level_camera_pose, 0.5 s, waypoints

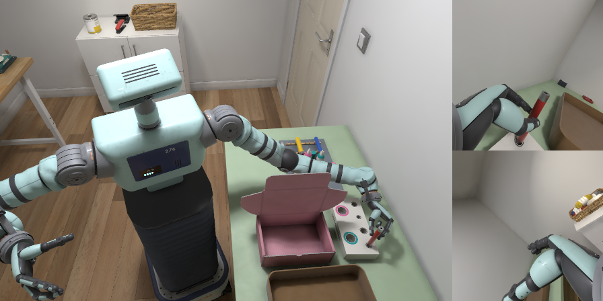R -319 535 231, 99 -10 10, 10 2 -99, 81, tips 13 -10 103, 18 89 104, 3 90 105. L 478 894 471, -51 34 -79, -84 -1 54, 4, tips 13 -27 104, 13 -49 106, 6 -38 53. Base. Camera 1804, -1 72 70, 100 2 0
R420634308599490510510502401081t500500500i500500500m500500500 L620724368449534421416499554004t500500500i500500500m500500500 B500500500

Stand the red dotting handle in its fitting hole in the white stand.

R420634308599490510511503401081 L620727368449534421416499554000t501488497i502512496
